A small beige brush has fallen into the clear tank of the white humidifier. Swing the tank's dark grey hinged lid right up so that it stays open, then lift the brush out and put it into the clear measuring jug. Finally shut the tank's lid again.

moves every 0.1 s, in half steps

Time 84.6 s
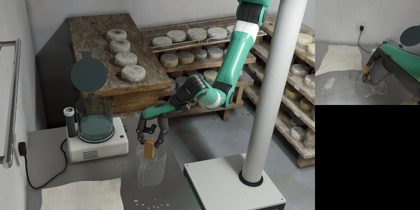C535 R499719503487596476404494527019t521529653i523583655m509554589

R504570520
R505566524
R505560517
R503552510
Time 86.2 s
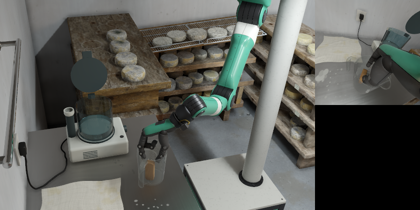C535 R500738507486596475404494527021t521528653i523585655m509554589

R493412511502494499500t500509500i500492500
R482406522506490498500t501512500i501490500
R467410537508488498500t500511500i500495500
R456422553508488498500t500503500i500496500
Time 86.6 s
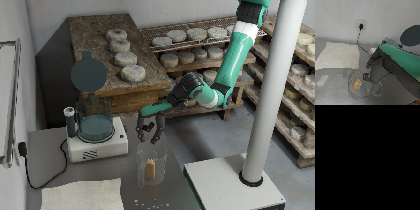C535 R497721511488597477403493522008t522537653i524577655m509554593

R446432564506488498500t499503500i500498500
R443436567506488498500t500501499i500496499m500500499
R443442567508488498500t501509497i502490497m500500497
R443440567508488500500t500501500i500499500m499500500
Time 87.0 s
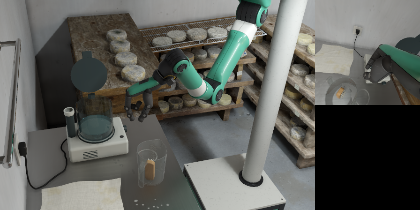C535 R484704527492598481401494511000t522542652i524572654m509554592

R442440570506490500500t501505499i501496499m500500499
R442440570506490498500t501509498i501492498m500500496
R443440567506488498500t499498501i499504501m500500501
R443442567508488498500t499495502
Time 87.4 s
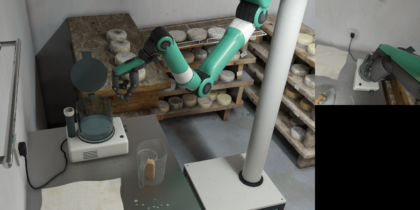C535 R473693540494599485400494503000t522548651i525566653m509554589

R444440569506488500500
R444440569506488500500
R444440569505488503500
R443440567506488505500
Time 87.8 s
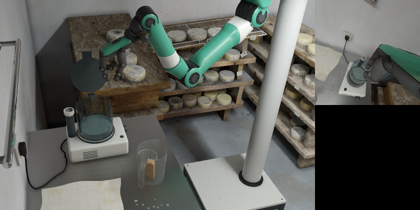C535 R459678557495599490400494492002t521542653i524574655m508554593

R444440569506488505500
R444442569506488505500
R442446570506488500500
R440450572506488498500
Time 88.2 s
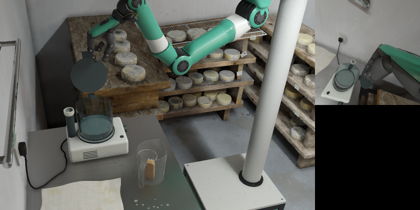C535 R446665573494600494402493482002t521542653i524574655m508554593

R437460575506490494500
R437476575508490491500
R444502563506492494500
R456528549504494499500
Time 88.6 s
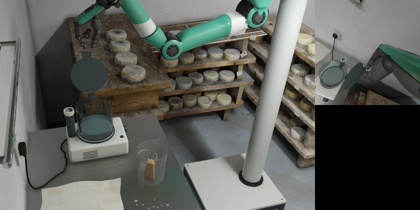C535 R433661589500600499403500475002t521542653i524574655m508554593

R477544522
R496548499
R502530491
hold
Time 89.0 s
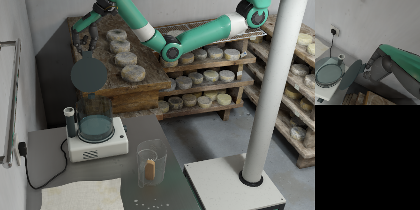C535 R430669591500600500404500473002t521542653i524574655m508554593

hold
R502500499
R503500495
R509494468
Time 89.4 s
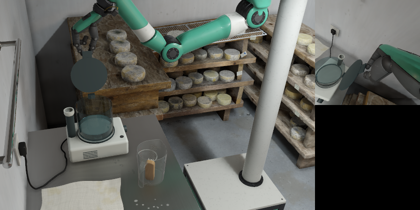C535 R430669591500600500404500474002t521542653i524574655m508554593

R517486438
R522486422
R523494416
R526508406
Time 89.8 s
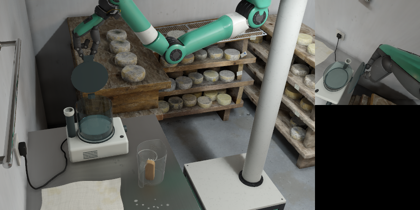C535 R435667575500600500404500474002t521542653i524574655m508554593

R529522401
R525540405
R523552411
R522564422
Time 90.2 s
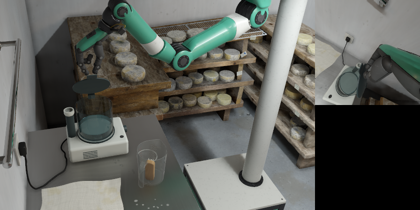C535 R440675554500600500404500474002t521542653i524574655m508554593

R519574432
R515580445
R512582457
R510578470
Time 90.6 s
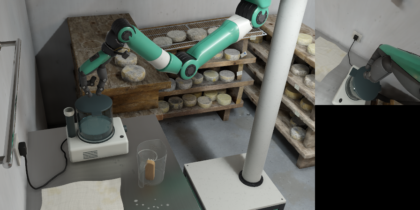C535 R444692542500600500403500474002t521542653i524574655m508554593

R507568481
R503554491
R501544496
R500536500
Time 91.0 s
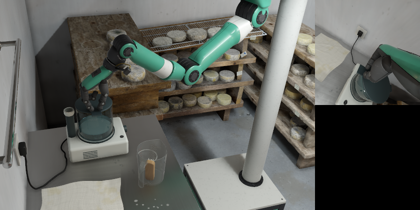C535 R445705539500600500404500474002t521542653i524574655m508554593

R500530500
R501528502
R501520502
hold
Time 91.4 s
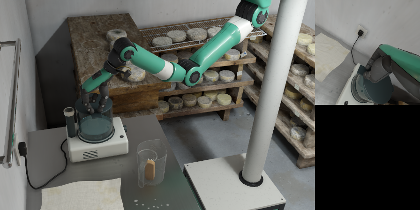C535 R445706539499600499404499474002t521542653i524574655m508554593

Rt501500500
R501514502t501497500i499504501
R501490502t501490500i498511501
R503458503t501483500i497519500
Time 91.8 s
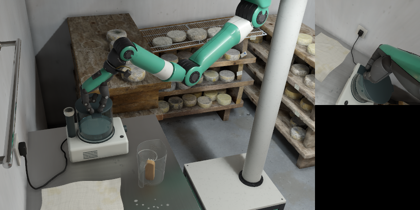C535 R445706539500600500404500474006t521539653i523577655m508554593

R511424507497500505500t500482500i497521499
R519410513493500511500t500483500i499517499
R527422519493500511500t500486500i500513500
R532436522495500510500i500507500
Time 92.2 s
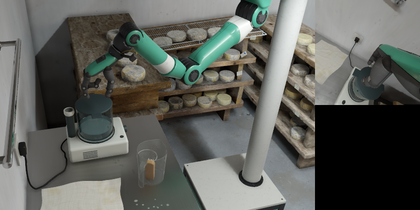C535 R447691541494600496404494474036t521520653i521598655m508554593

R534452521496500507500t500495500
R529462519495500506500
R518476511
R508490506500500500500
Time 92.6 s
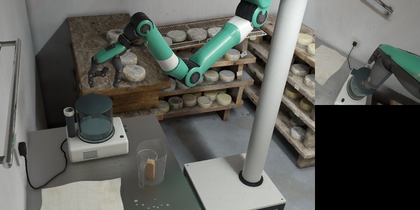C535 R454681545488599492404487474045t522513653i521603655m508554593

hold
hold
R500500500
hold
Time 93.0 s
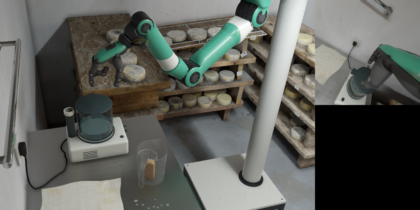C535 R454680545488599493404487474045t522513653i521603655m508554593

hold
hold
hold
hold
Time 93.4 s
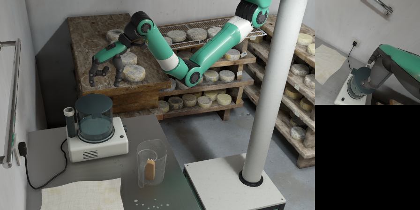C535 R454680545488599493404487474045t522513653i521603655m508554593

hold
hold
hold
hold
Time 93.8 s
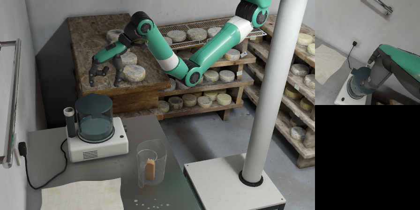C535 R454680545489599493404487474045t522513653i521603655m508554593

hold
hold
hold
hold
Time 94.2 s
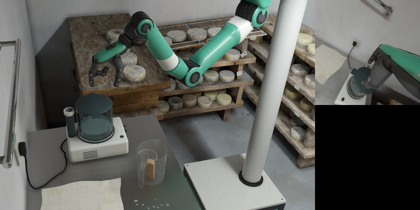C535 R454680545488599493404487474045t522513653i521603655m508554593

done
